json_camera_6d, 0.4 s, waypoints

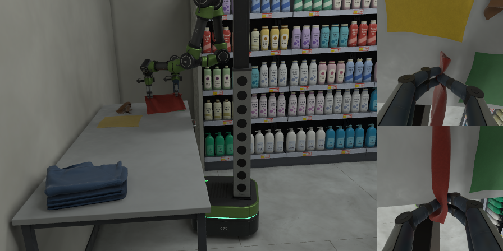R -86 -217 2374, 4 95 32, -6 -31 95, 0, tips 0 -6 141, 12 9 145, -12 9 145. L -273 -207 2367, 4 95 32, -6 -31 95, 0, tips 0 4 140, 12 -7 144, -12 -7 144. Base. Camera 1452, -4 -95 -30
{"right": {"position": [-0.086, -0.217, 2.374], "rotation": [-0.997, 0.061, -0.046, -0.062, -0.314, 0.947], "gripper": 0.000, "thumb": [0.000, -0.006, 0.141], "index": [0.012, 0.009, 0.145], "middle": [-0.012, 0.009, 0.145]}, "left": {"position": [-0.273, -0.207, 2.367], "rotation": [-0.997, 0.060, -0.045, -0.061, -0.313, 0.948], "gripper": 0.000, "thumb": [0.000, 0.004, 0.140], "index": [0.012, -0.007, 0.144], "middle": [-0.012, -0.007, 0.144]}, "base": [0.000, 0.000, 0.000]}

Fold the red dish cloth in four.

{"right": {"position": [-0.081, -0.162, 2.324], "rotation": [-0.998, 0.059, -0.036, -0.057, -0.413, 0.909], "gripper": 0.000, "thumb": [0.000, 0.011, 0.131], "index": [0.012, -0.008, 0.137], "middle": [-0.012, -0.008, 0.136]}, "left": {"position": [-0.269, -0.153, 2.317], "rotation": [-0.998, 0.058, -0.035, -0.057, -0.422, 0.905], "gripper": 0.000, "thumb": [0.000, -0.013, 0.130], "index": [0.012, 0.009, 0.136], "middle": [-0.012, 0.009, 0.136]}, "base": [0.000, 0.000, 0.000]}
